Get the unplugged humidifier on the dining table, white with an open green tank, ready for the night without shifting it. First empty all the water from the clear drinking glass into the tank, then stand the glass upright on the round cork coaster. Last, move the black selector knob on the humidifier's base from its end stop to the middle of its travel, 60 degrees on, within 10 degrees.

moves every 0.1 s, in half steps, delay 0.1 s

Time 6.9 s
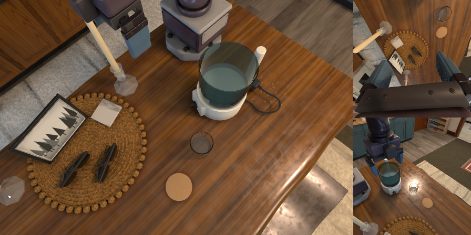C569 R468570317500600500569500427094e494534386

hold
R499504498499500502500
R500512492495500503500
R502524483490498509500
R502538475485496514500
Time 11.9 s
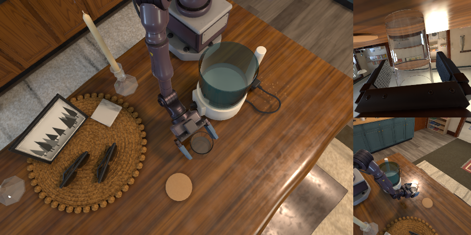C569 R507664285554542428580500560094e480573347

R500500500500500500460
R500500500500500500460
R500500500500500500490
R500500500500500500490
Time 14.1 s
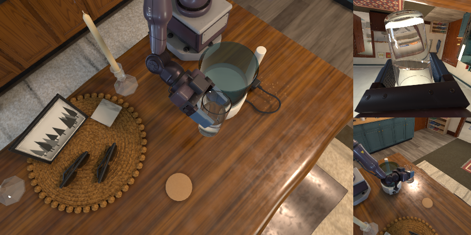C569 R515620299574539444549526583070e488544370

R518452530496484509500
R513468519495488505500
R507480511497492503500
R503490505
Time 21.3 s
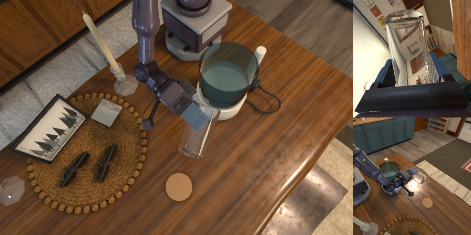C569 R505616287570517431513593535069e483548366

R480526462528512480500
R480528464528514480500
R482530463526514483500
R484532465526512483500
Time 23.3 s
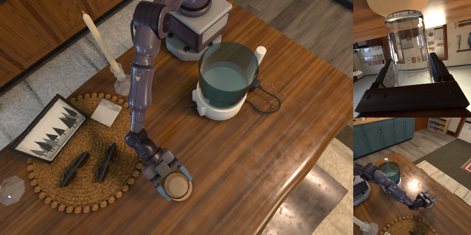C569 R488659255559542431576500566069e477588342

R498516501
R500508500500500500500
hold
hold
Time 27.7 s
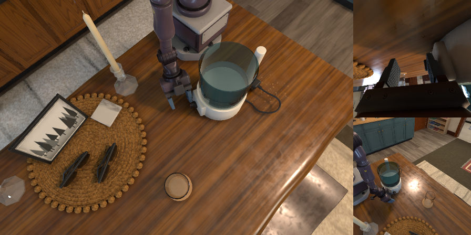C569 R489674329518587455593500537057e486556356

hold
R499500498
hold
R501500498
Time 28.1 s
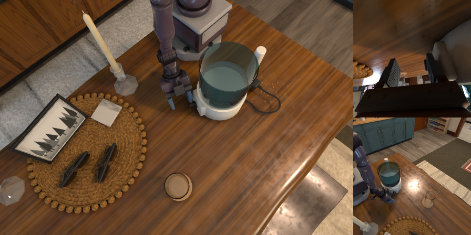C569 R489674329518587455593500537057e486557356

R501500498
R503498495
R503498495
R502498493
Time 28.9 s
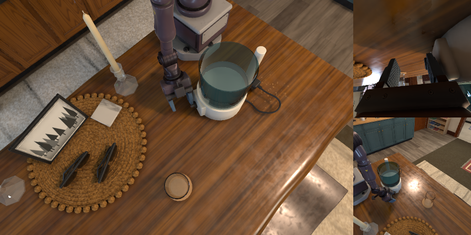C569 R490674327518587455593500538057e486556356

R502504493
R501504496
R501504498
hold
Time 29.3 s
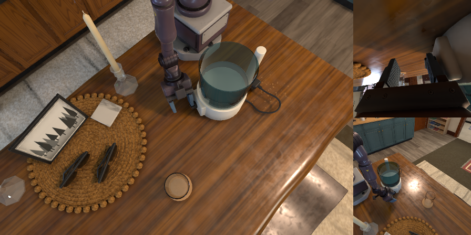C569 R491674326519587455593500538057e487557355

hold
R499494502
R496484507e507484513
R489466511
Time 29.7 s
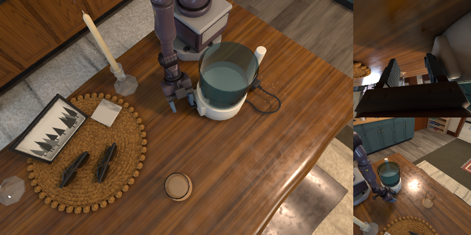C569 R490673326519587455593500538057e486556356

R484448510500500500512
R472432497
R461426479500500500514
R458432466e483464560
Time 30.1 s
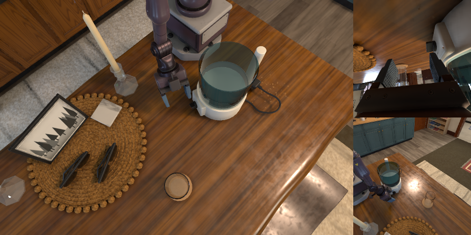C569 R486660327519587455593500538079e484547366

R458440457500500500509e511478532
R462448456e522486513
R465454462500500500503
R474466472
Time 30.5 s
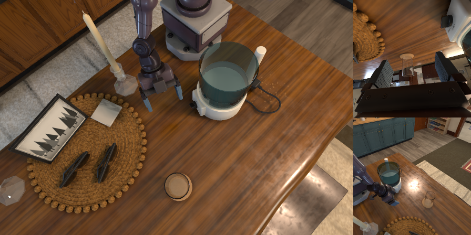C569 R477648318519587455593500538094e484541375

R485478481
R494490491
R497496497
hold
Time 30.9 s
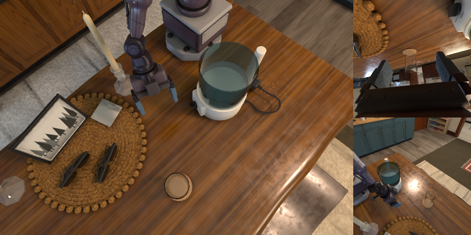C569 R474643315519587455593500538094e487540375

hold
hold
hold
hold
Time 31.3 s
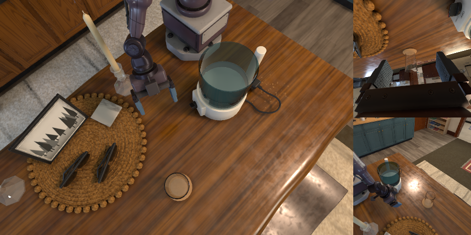C569 R474643314519587455593500538094e487540375

hold
hold
hold
hold
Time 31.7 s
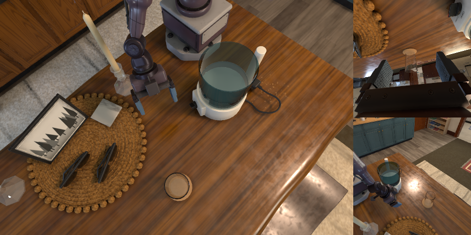C569 R474643314519587455593500538094e487540375

hold
hold
hold
hold
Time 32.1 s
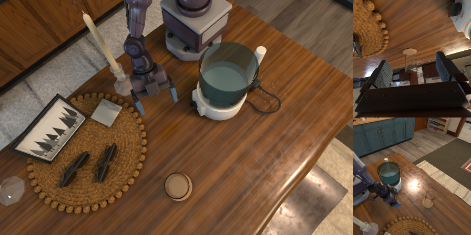C569 R474643314519587455593500538094e487540375

hold
hold
hold
hold
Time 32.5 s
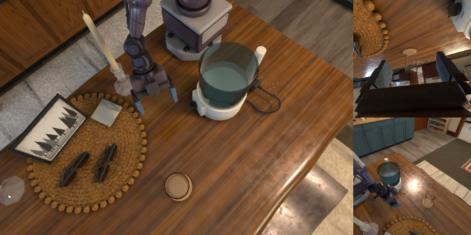C569 R474643314519587455593500538094e487540375

done
